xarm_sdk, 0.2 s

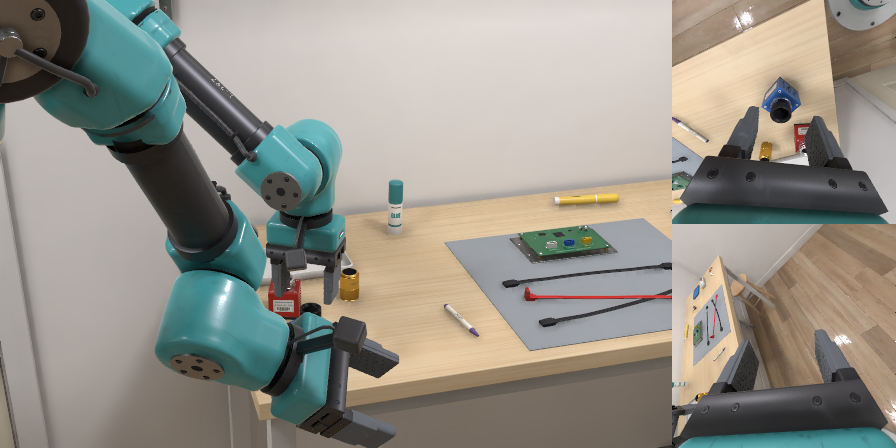R 491 -397 984, 78 -35 -52, -58 -71 -39, 70. L 626 -57 906, -1 0 -100, -63 77 1, 58. Camera 17 -1018 1555, 51 74 -44, 83 -57 0
right.set_servo_cartesian([491.1, -396.6, 983.6, -142.9, -49.6, -69.1])
right.set_gripper_position(633)
left.set_servo_cartesian([626.1, -56.9, 906.1, 179.6, -0.1, -140.6])
left.set_gripper_position(524)

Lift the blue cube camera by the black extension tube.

right.set_servo_cartesian([507.8, -391.0, 984.8, -143.1, -56.2, -62.4])
